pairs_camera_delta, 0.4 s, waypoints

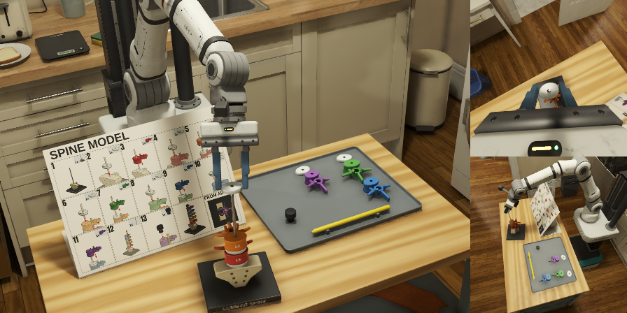R -7 53 1338, 4 100 3, -100 4 6, 41. Base. Camera 1893, -6 -84 -54

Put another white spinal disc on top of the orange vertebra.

position x=+3 y=+43 z=+26 rotation rx=-0.1 ry=+0.0 rz=+0.0 grip=-10 | base forward=+0 left=+0 turn_left=+0.0
